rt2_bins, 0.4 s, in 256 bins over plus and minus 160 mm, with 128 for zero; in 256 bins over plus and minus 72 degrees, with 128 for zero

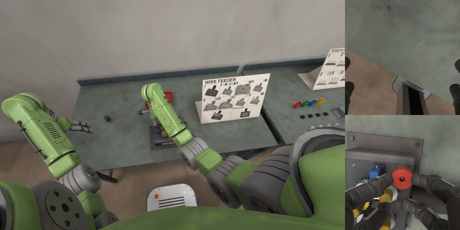R 504 22 126, -1 0 -100, 99 12 -1, 19, tips 18 -17 146, 18 18 146, -18 4 145, -18 -4 145. L 419 424 221, 0 0 -100, 49 -87 0, 126, tips 18 74 147, 18 -74 147, -18 -74 147, -18 74 147. Base. Head -8 58. Camera 102 -8 830, 52 -8 -85, -14 -99 0

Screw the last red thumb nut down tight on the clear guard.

0 127 127 128 128 128 124 247 128 128 128 128 128 128 128 128 128 128 128 128 128 128 128 128 128 128 0 128 128 128 128 128 128 128 128 128 128 128 128 128 128 128 128 128
